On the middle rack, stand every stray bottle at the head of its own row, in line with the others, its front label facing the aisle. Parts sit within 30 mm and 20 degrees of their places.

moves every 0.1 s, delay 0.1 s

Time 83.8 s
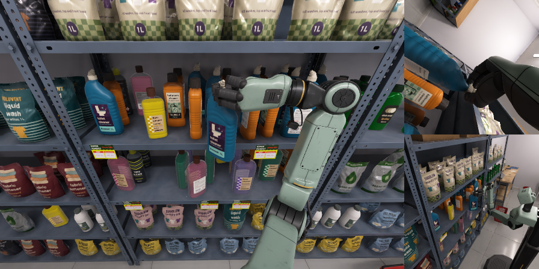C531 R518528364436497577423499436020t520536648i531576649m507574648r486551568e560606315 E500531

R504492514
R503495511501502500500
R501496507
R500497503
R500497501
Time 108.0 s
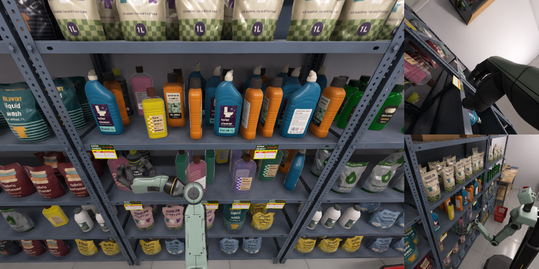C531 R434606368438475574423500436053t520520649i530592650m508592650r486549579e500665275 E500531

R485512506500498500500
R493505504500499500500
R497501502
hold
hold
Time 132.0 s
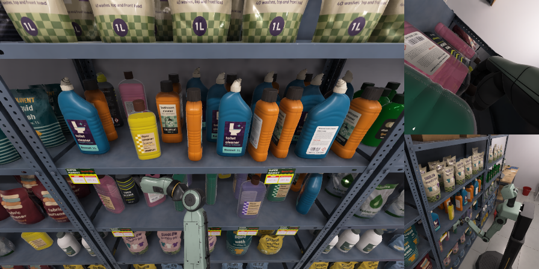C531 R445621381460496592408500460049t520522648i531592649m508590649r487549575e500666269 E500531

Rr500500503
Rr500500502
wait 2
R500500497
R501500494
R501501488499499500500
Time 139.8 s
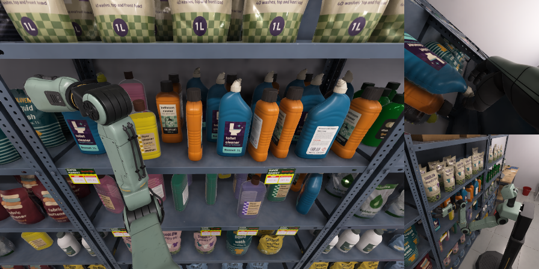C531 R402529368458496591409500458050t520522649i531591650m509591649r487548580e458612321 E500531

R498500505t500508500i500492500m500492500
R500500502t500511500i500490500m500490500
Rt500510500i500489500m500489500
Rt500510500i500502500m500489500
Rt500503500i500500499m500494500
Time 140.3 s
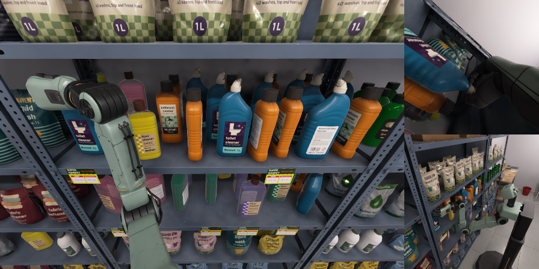C531 R401529370461496592408500461029t520532649i531582650m509578649r487548580e457611320 E500531

Rt500505498i499495498m499501499r500500498
Rt501514495i499487498m499497497r500500496
Rt502524491i498484496m499491495
Rt502525492m500490496r500500496
R499501501500500500500t502525492i499485496m500490497r500500497
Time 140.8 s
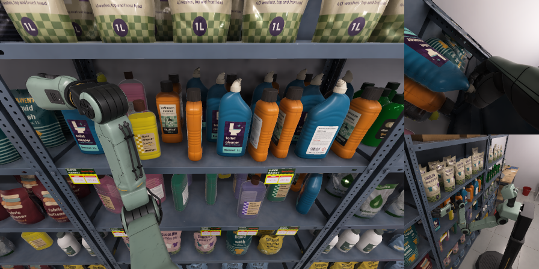C531 R401529370461496592408500461022t520536647i530579649m508575648r487548577e457611320 E500531

Rr500500497
R499501500r500500497
Rr500501497
R500497501t501525491r500501497
R500493500
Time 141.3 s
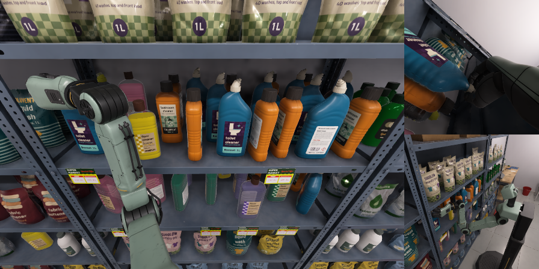C531 R401529371461496592408500461021t521536648i531579650m508574648r487549572e457612320 E500531

R500491498r500501497
R501490495501501500500
R502490491
R503493487500502501500t498523492i497485496m499491496r500502499
R502495484500503500500
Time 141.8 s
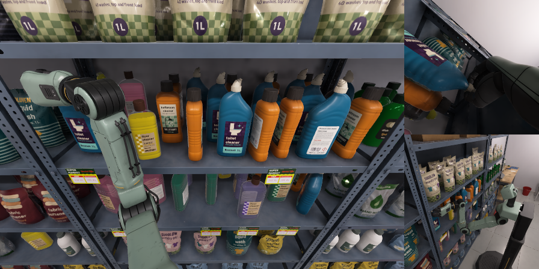C531 R401526368462496592408500462020t522537647i532579650m508574649r487550568e456609321 E500531

R501496481501503500500
R502496478501503500500
R502497475500503500500
R502497474500504500500
R500498473500505500500
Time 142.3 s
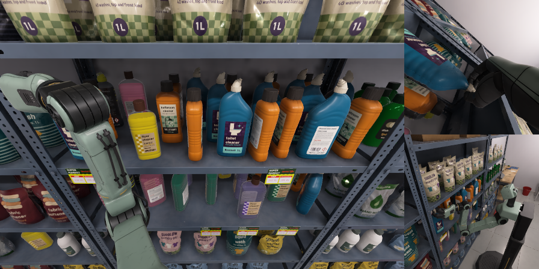C531 R402526357467496594405500467020t522537647i531579650m508574648r487552568e449608316 E500531

R499497471500505501500
R499497471500504500500t497523492
R499498472500504500500
R498498474500505500500
R497499475500505500500
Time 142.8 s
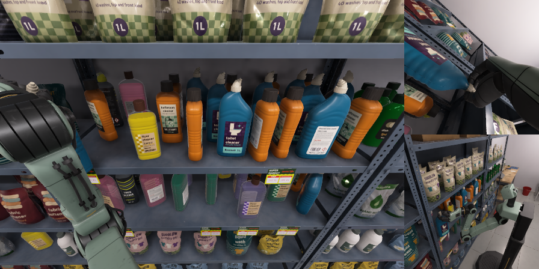C531 R402526342476496597403500476020t522537647i531579650m508574648r487552568e436607306 E500531

R496500475500504500500
R496502477500504500500
R496503478500505500500
R496505480501505500500
R496506482501504500500
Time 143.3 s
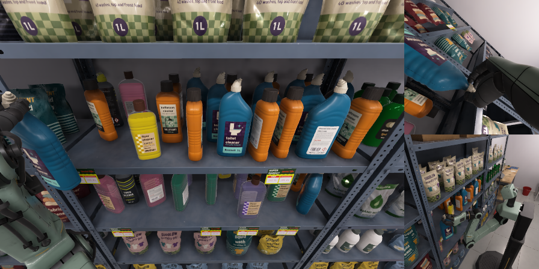C531 R400528330484496599401500484020t521537647i531579650m508574648r487552568e423608290 E500531

R496509484500504500500t497523492i498485495
R496511487500505500500
R495513488500505500500
R494515489500504500500
R494517490501504500500
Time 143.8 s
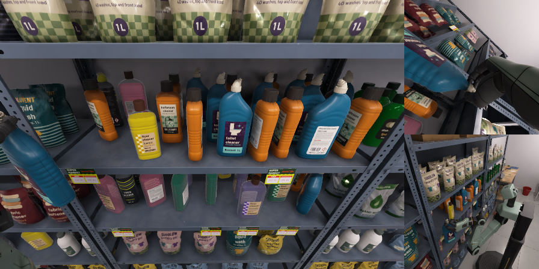C531 R397535322492496600400500492020t521537647i531578650m508574648r487552568e419615274 E500531

R495519491501505500500
R495520492500505500500
R494521493500505500500
R495523494500504500500
R495524495500504500500
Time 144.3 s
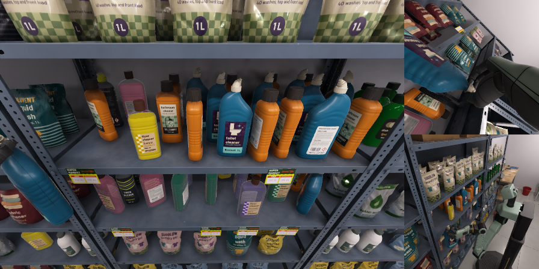C531 R394548318501496600400500501020t520537647i531578650m508574648r487552568e423629261 E500531

R496524496501504500500
R497524496501504500500t496523492
R498524497500503500500
R498524498500502499500
R499525499500502499500
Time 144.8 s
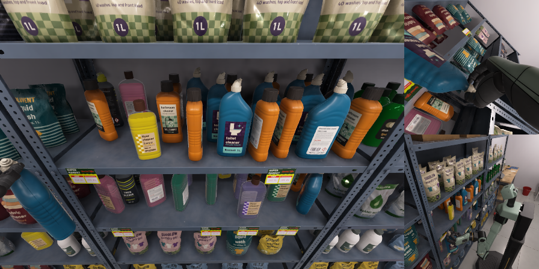C531 R392562317508496600400500508020t520537647i531578650m508574648r487552568e434642254 E500531

R500525500500502500500
R502525500
R503524501
R504524503
R504524504
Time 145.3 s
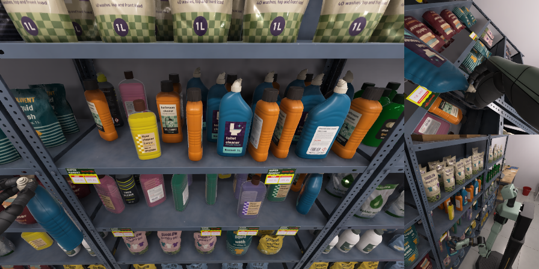C531 R392577317510496599401500510020t520537647i531578650m508574648r487552568e447653250 E500531

R505524504
R506523505500499500500
R508522506500498500500
R509522507500498500500
R509522508500498500500
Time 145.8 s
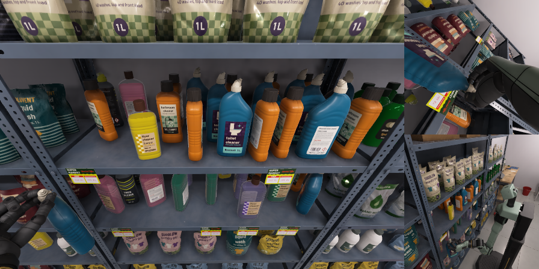C531 R395592320508496600400500508020t520537647i531578650m508574648r487552568e462662249 E500531

R509522508500497499500
R511521509500496499500
R512519510501496500500
R512517511501496500500
R512516512500496500500
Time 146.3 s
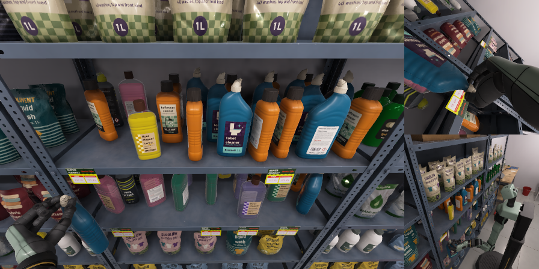C531 R400605326501496600400500501020t519537647i531578650m508574648r487552568e479668248 E500531

R513514512500496500500
R513512512500495500500
R511509512501496500500
R510506511501497500500
R508504508500497500500
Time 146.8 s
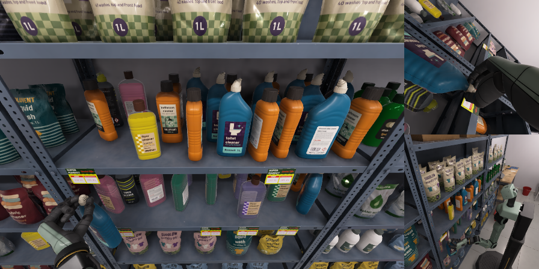C531 R406613333494496600400500494020t519537647i531578650m508575648r487552568e492670246 E500531

R507502506500497500500
R505501504
R504500503
hold
hold
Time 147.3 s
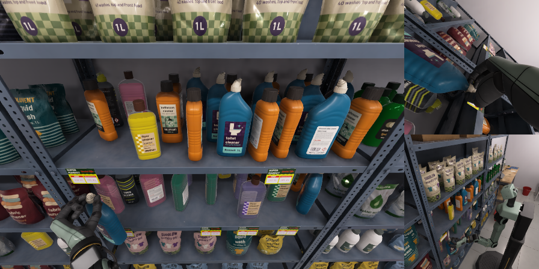C531 R408615336490496599400500490020t519537647i531578650m508575648r487552568e495670245 E500531

hold
hold
hold
R501497499
hold
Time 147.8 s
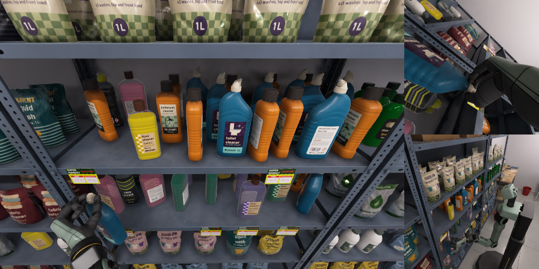C531 R408615336490496599400500490020t519537647i531578650m508575648r487552568e495670245 E500531

hold
hold
hold
Ri498485495m500492497
hold
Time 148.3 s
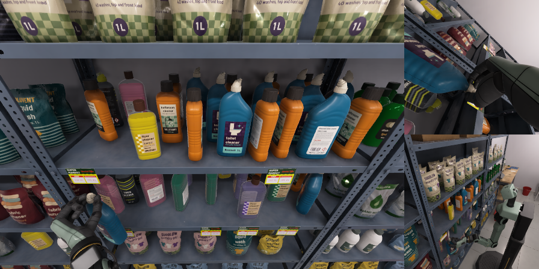C531 R408615336490496599400500490020t519537647i531578650m508574648r487552568e495670245 E500531

hold
hold
hold
hold
hold
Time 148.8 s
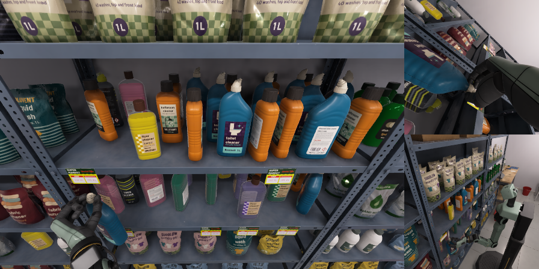C531 R408615336490496599400500490020t519537647i532578650m508575649r487552568e495670245 E500531

hold
hold
hold
Rt498522493i497485495
hold
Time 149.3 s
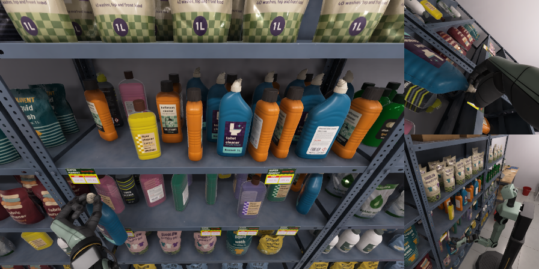C531 R408615336490496599400500490020t519537647i532578650m508575649r487552568e495670245 E500531

hold
R501498500
R502498502
R505498505500499499500
R507498507
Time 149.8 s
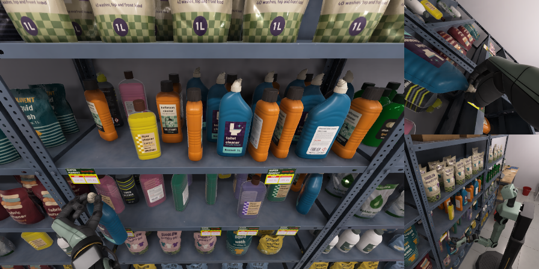C531 R409615337490496599401500490020t520537648i531578650m508575649r487552568e495670245 E500531

R508499509501499500500
R509499511501498500500
R511499514500498500500
R513498517500498500500
R513499518501498500500
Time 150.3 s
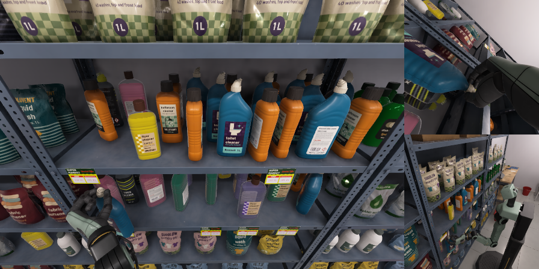C531 R414616343487496599401500487020t520537648i531578650m508574649r487552568e496670245 E500531

R513499518501498500500
R511498516500498500500
R509498513
R507499510
R505499508
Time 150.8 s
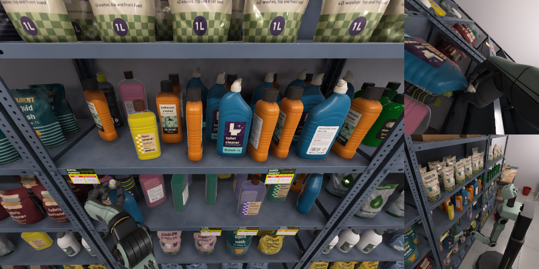C531 R419616352483496599401500483020t520537648i531578650m508574649r487552568e496670248 E500531

R504499505
R503501502500499500500
R501503500
R501504500
R501504500
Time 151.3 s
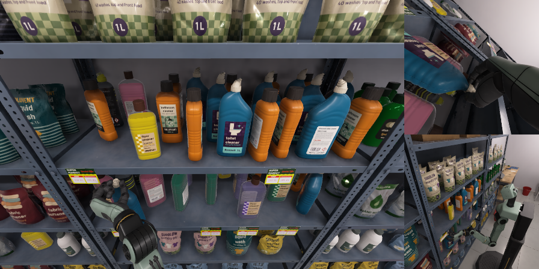C531 R421618355482496598402500482020t520537648i531578650m508574649r487552568e497670248 E500531

R501504499t498519494i498488496m500494497
R504504498t499507498i499495499m500498499
R507504498t501500500i500501500m500501500
R506503500t501500500
Rt500500499i501501500m500501500
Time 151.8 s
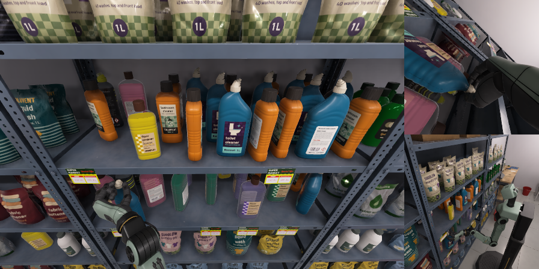C531 R423619354483496598402499482023t520535648i530579650m508575649r487552568e498670246 E500531

Rt499500499i501501500m500502500
R500502500t499499500i500503500m500503500
Rt499494500i500508500m500508501r500499503
Rt499489500i500512500m500511501r500498506
Rt500489500i500513500m500511501r500499506
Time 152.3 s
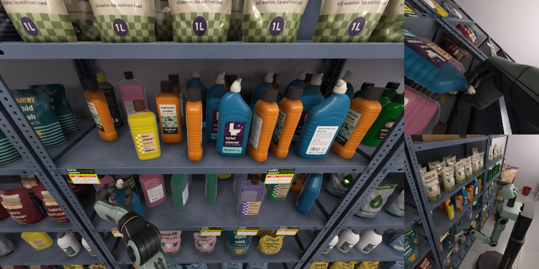C531 R423620355482496598402500482033t519530648i531585650m508581649r487551569e498670246 E500531

Ri500505500r500499506
Rt500498501i500499500m500504500r500499506
Rr500498505
hold
hold
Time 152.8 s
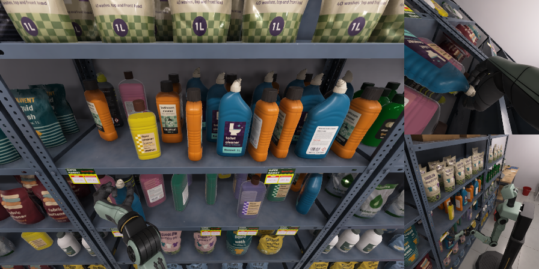C531 R423620355482496598402500482050t519522649i531591650m508591650r487549579e498670246 E500531

hold
hold
R500500501
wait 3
R500500497
R500500492
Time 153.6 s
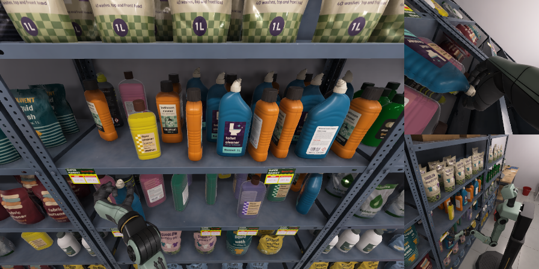C531 R423620355482496598402500482050t519522649i531591650m508591650r487548579e498670246 E500531

R501500485500499500500
R501501479500498500500
R501501475500497500500
R501501475500496500500
R498504477500496500500
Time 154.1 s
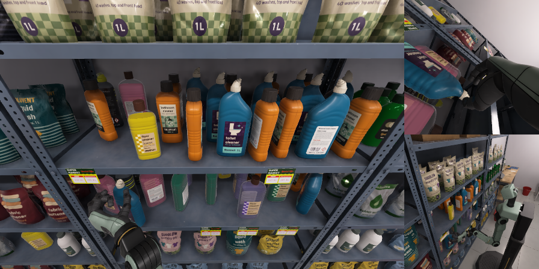C531 R424620344479496598402500479050t519522649i531591650m508591650r487548579e502671240 E500531

R496507480500495500500
R497507487500496500500
R498505493500498500500
R499502497
hold
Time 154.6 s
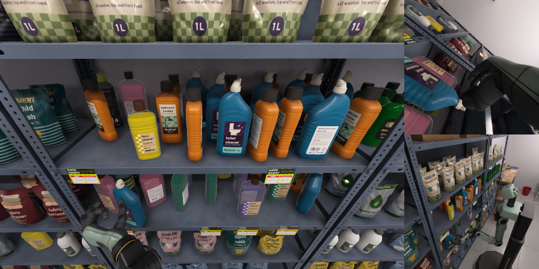C531 R422623336473496596404500473050t519522649i531591650m508591650r487548579e507670233 E500531

R500500500
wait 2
R500500501 B499500500
R500500502 B498500500
R500500504 B496500500
R500500506 B495500500
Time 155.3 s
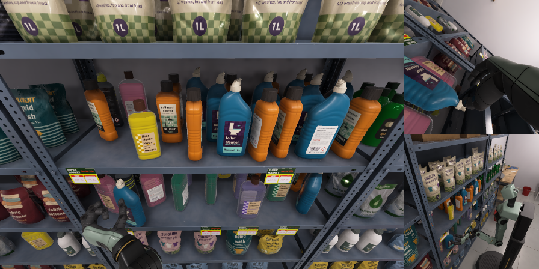C531 R422623337473496596404500473050t519522649i531591650m508591650r487548579e507670233 E500531

R500499507 B493500500
R500500508 B492500500
R500500509 B491500500
R500500510 B490500500
R500500512 B488500500
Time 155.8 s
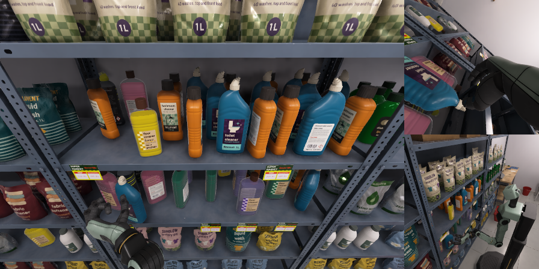C531 R422623341473496596404500473050t519522649i531591650m508591650r487548579e505671236 E500531

R500500513 B487500500
R500500514 B486500500
R500500515 B486500500
R500500515 B485500500
R500499516 B485500500
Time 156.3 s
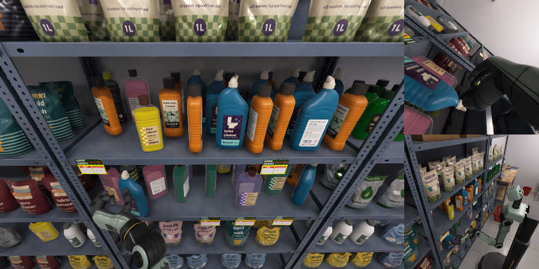C531 R422623349473496596404500473050t519522649i531591650m508591650r487548579e501671242 E500531

R500500516 B484500500
R500500516 B484500500
R501500516 B484500500
R500499516 B484500500
R500500516 B484500500
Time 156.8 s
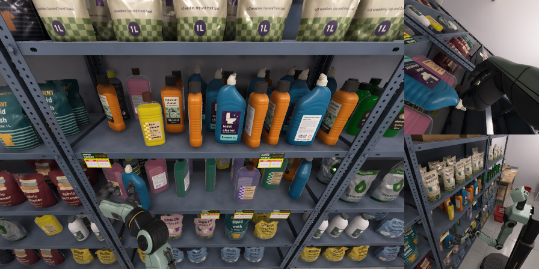C531 R422623359473496596404500473050t519522649i531591650m508591650r487548579e498670249 E500531

R500500516 B484500501
R500500516 B485500501
R500500514 B486500500
R501500514 B487500500
R501500514 B487500500
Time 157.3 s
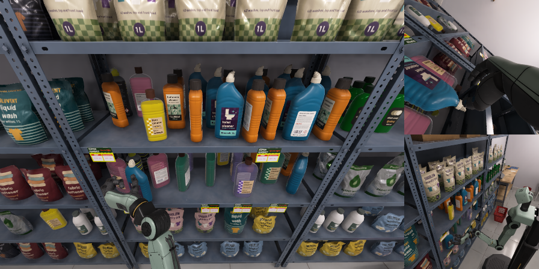C531 R422623367473496596404500473050t519522649i531591650m508591650r487548579e496669256 E500531

R500500512 B488500500
R499500510 B489500500
R500499509 B491500500
R500500508 B492500500
R500501507 B493500500
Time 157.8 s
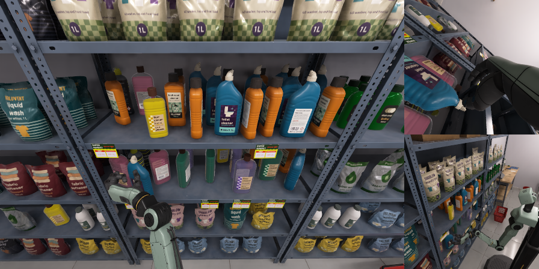C531 R422623373473496596404500473050t519522649i531591650m508591650r487548579e494668261 E500531

R500500506 B494500500
R500500504 B496500500
R500500502
hold
R501500501
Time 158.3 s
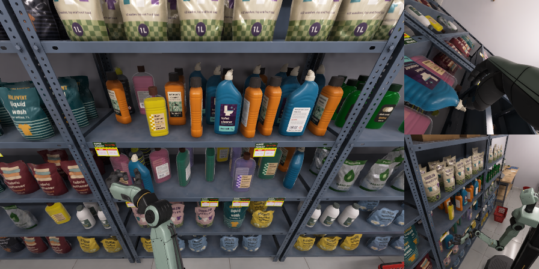C531 R422623376473496596404500473050t519522649i531591650m508591650r487548579e493668262 E500531

hold
R500500500
hold
hold
R502497500t500498500i500502500m500501500
R504493499
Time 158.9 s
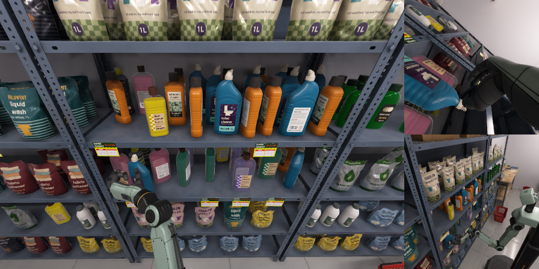C531 R422623376473496596404500473050t519522649i531591650m508591650r487548579e493668262 E500531

R508485498500499500500m500501500
R512476498500498500500
R517467497500498500500
R520460496500498500500
R522457496500498500500
